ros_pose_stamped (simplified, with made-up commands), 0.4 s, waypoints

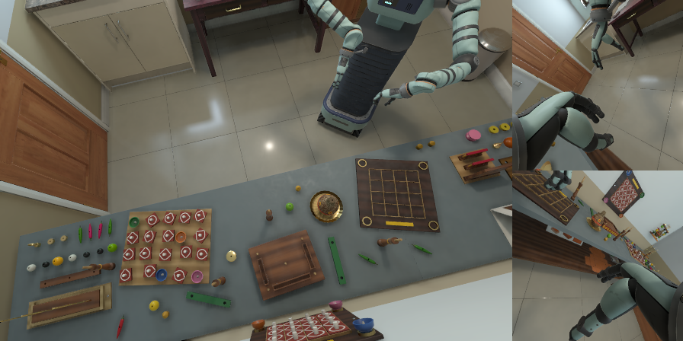R 504 -99 152, 2 1 -100, 100 3 2, 81, tips 13 -10 103, 20 89 104, 5 90 105. L 580 136 189, 0 0 -100, -26 97 0, 29, tips 13 -19 104, 20 -60 105, 5 -61 105. Base. Camera 1442 12 1182, -27 -22 -94, -48 87 -7
right_pose: {position: {x: 0.5043, y: -0.0991, z: 0.1518}, orientation: {x: 0.696, y: 0.718, z: 0.011, w: 0.005}}
right_gripper: {position: 0.0806}
right_thumb: {thumb_x: 0.0127, thumb_y: -0.0104, thumb_z: 0.1033}
right_index: {index_x: 0.0199, index_y: 0.0889, index_z: 0.1043}
right_middle: {middle_x: 0.0053, middle_y: 0.0896, middle_z: 0.1053}
left_pose: {position: {x: 0.5804, y: 0.1362, z: 0.1892}, orientation: {x: -0.131, y: 0.991, z: -0.002, w: 0.001}}
left_gripper: {position: 0.0286}
left_thumb: {thumb_x: 0.0127, thumb_y: -0.0189, thumb_z: 0.1043}
left_index: {index_x: 0.0198, index_y: -0.0596, index_z: 0.1051}
left_middle: {middle_x: 0.0053, middle_y: -0.0606, middle_z: 0.1055}
base: {forward: 0.0000, left: 0.0000, turn_left: 0.000}

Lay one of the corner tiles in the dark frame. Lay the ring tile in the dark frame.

right_pose: {position: {x: 0.5026, y: -0.1039, z: 0.1491}, orientation: {x: 0.708, y: 0.707, z: -0.001, w: -0.002}}
right_thumb: {thumb_x: 0.0126, thumb_y: -0.0103, thumb_z: 0.1033}
right_index: {index_x: 0.0200, index_y: 0.0889, index_z: 0.1043}
left_gripper: {position: 0.0288}
left_thumb: {thumb_x: 0.0124, thumb_y: -0.0187, thumb_z: 0.1044}
left_index: {index_x: 0.0198, index_y: -0.0602, index_z: 0.1053}
left_middle: {middle_x: 0.0052, middle_y: -0.0600, middle_z: 0.1050}
